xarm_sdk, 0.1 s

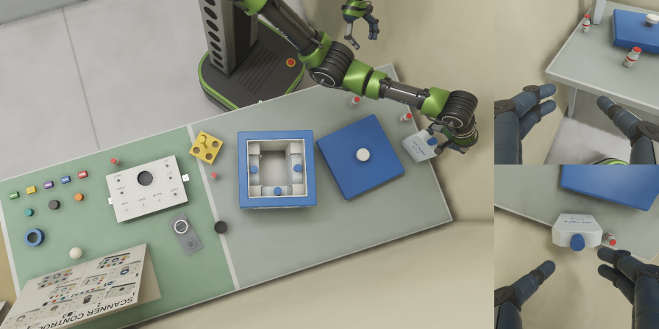R 786 -97 213, 2 17 -98, -99 15 0, 52, tips 0 -35 145, 12 34 146, -12 34 146. L 409 102 81, 77 -28 -58, -34 -94 0, 50, tips 0 34 145, 12 -34 147, -12 -33 147. Base. Camera 445 -667 1350, -8 12 -99, 80 60 1
right.set_servo_cartesian([786.2, -97.1, 213.1, 179.8, 9.9, -98.7])
right.set_gripper_position(351)
right.move_thumb(0.0, -35.4, 145.1)
right.move_index(11.5, 33.7, 146.4)
right.move_middle(-11.5, 33.9, 146.3)
left.set_servo_cartesian([408.8, 102.3, 80.8, 179.6, -54.7, -19.6])
left.set_gripper_position(337)
left.move_thumb(0.0, 33.8, 145.5)
left.move_index(11.5, -33.5, 146.6)
left.move_middle(-11.5, -33.0, 146.6)
base.move(0.0, 0.0, 0.0)

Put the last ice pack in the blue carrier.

right.set_servo_cartesian([782.8, -102.6, 194.2, 179.8, 9.9, -98.7])
right.set_gripper_position(303)
right.move_thumb(0.0, -30.4, 145.1)
right.move_index(11.5, 28.7, 146.4)
right.move_middle(-11.5, 28.9, 146.3)
left.set_servo_cartesian([408.8, 102.2, 80.3, 179.6, -54.7, -19.5])
left.set_gripper_position(340)
left.move_thumb(0.0, 33.6, 145.8)
left.move_index(11.5, -34.0, 146.7)
left.move_middle(-11.5, -33.1, 146.5)
base.move(0.1, -0.1, 0.0)
